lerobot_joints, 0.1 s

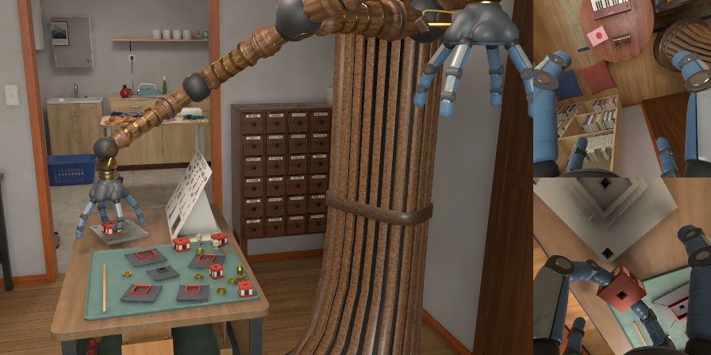R joints 75 60 -106 66 67 -65 -84, 581 -634 77, 0 0 -100, 11 99 0, 46, tips 0 -34 164, 116 0 176, 0 32 163, -116 0 177. L joints -15 88 74 118 -96 -105 -13, 472 563 607, 0 0 -100, 0 -100 0, 195, tips 0 110 179, 110 0 179, 0 -110 179, -110 0 179. Torso joints 601. Base. Camera 1467 983 721, -69 -67 -25, -70 72 1
{"right_j1.pos": 75.4, "right_j2.pos": 60.0, "right_j3.pos": -106.0, "right_j4.pos": 65.9, "right_j5.pos": 67.2, "right_j6.pos": -65.1, "right_j7.pos": -84.1, "right_grip.pos": 24, "right_thumb_x.pos": 0.0, "right_thumb_y.pos": -33.7, "right_thumb_z.pos": 164.3, "right_index_x.pos": 116.2, "right_index_y.pos": -0.1, "right_index_z.pos": 176.4, "right_middle_x.pos": 0.0, "right_middle_y.pos": 32.0, "right_middle_z.pos": 162.8, "right_ring_x.pos": -115.8, "right_ring_y.pos": -0.1, "right_ring_z.pos": 176.7, "left_j1.pos": -15.2, "left_j2.pos": 88.4, "left_j3.pos": 73.6, "left_j4.pos": 117.6, "left_j5.pos": -96.3, "left_j6.pos": -105.1, "left_j7.pos": -13.0, "left_grip.pos": 100, "left_thumb_x.pos": 0.0, "left_thumb_y.pos": 109.8, "left_thumb_z.pos": 178.8, "left_index_x.pos": 109.8, "left_index_y.pos": 0.0, "left_index_z.pos": 178.8, "left_middle_x.pos": 0.0, "left_middle_y.pos": -109.8, "left_middle_z.pos": 178.8, "left_ring_x.pos": -109.8, "left_ring_y.pos": 0.0, "left_ring_z.pos": 178.8, "t1.pos": 600.9, "forward.pos": 0.0, "left.pos": 0.0, "turn_left.pos": 0.0}

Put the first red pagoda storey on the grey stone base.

{"right_j1.pos": 79.9, "right_j2.pos": 60.1, "right_j3.pos": -106.0, "right_j4.pos": 65.6, "right_j5.pos": 67.8, "right_j6.pos": -65.0, "right_j7.pos": -87.5, "right_grip.pos": 16, "right_thumb_x.pos": 0.0, "right_thumb_y.pos": -23.8, "right_thumb_z.pos": 158.6, "right_index_x.pos": 116.2, "right_index_y.pos": -0.1, "right_index_z.pos": 176.2, "right_middle_x.pos": 0.0, "right_middle_y.pos": 18.4, "right_middle_z.pos": 155.7, "right_ring_x.pos": -116.3, "right_ring_y.pos": -0.1, "right_ring_z.pos": 176.6, "left_j1.pos": -15.1, "left_j2.pos": 88.4, "left_j3.pos": 73.6, "left_j4.pos": 117.5, "left_j5.pos": -96.3, "left_j6.pos": -105.1, "left_j7.pos": -13.0, "left_grip.pos": 100, "left_thumb_x.pos": 0.0, "left_thumb_y.pos": 109.8, "left_thumb_z.pos": 178.8, "left_index_x.pos": 109.9, "left_index_y.pos": 0.0, "left_index_z.pos": 178.8, "left_middle_x.pos": 0.0, "left_middle_y.pos": -109.9, "left_middle_z.pos": 178.8, "left_ring_x.pos": -109.9, "left_ring_y.pos": 0.0, "left_ring_z.pos": 178.8, "t1.pos": 600.8, "forward.pos": 0.1, "left.pos": 0.1, "turn_left.pos": 0.0}
